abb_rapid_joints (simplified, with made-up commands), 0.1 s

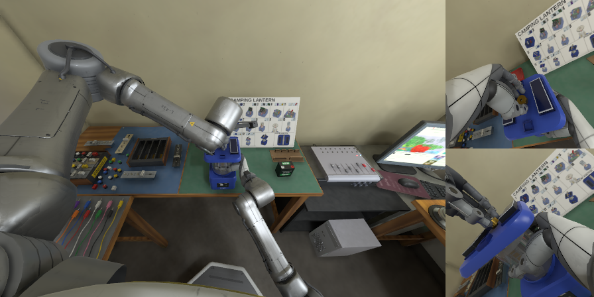R joints 2 2 -37 113 -3 -33 88, 562 75 165, 29 94 -20, 96 -29 -1, 88, tips 10 0 134, 25 105 136, 7 104 135, -11 104 131. L joints 94 47 -95 132 55 -90 128, 562 70 259, 0 0 -100, -95 -32 0, 25, tips 15 -30 134, 26 -71 135, 6 -71 134, -11 -47 60. Torso joints 782. Base. Head 8 46. Camera 135 11 679, 69 10 -72, 14 -99 0
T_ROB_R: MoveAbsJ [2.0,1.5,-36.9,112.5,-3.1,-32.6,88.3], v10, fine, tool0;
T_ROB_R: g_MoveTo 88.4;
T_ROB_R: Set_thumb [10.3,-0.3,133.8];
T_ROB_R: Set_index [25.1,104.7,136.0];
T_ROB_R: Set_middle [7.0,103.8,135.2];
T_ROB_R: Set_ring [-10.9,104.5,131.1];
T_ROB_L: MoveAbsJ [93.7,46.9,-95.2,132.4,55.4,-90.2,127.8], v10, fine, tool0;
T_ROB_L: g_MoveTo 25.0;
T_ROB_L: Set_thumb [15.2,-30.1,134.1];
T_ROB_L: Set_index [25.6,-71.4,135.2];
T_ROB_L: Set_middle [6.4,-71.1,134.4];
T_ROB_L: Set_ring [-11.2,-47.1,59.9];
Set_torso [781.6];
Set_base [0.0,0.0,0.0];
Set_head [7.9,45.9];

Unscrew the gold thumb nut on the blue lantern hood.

T_ROB_R: MoveAbsJ [2.0,1.5,-36.9,112.6,-3.2,-32.6,88.3], v10, fine, tool0;
T_ROB_R: g_MoveTo 73.6;
T_ROB_R: Set_thumb [5.3,23.7,133.8];
T_ROB_R: Set_index [25.0,96.0,136.8];
T_ROB_R: Set_middle [7.5,95.1,135.2];
T_ROB_R: Set_ring [-11.2,99.6,132.1];
T_ROB_L: MoveAbsJ [92.5,54.0,-97.0,134.2,46.5,-73.9,105.9], v300, fine, tool0;
T_ROB_L: g_MoveTo 25.4;
T_ROB_L: Set_thumb [15.4,-29.7,134.2];
T_ROB_L: Set_middle [6.4,-71.5,134.4];
T_ROB_L: Set_ring [-11.2,-45.1,63.0];
Set_base [0.0,0.1,0.0];
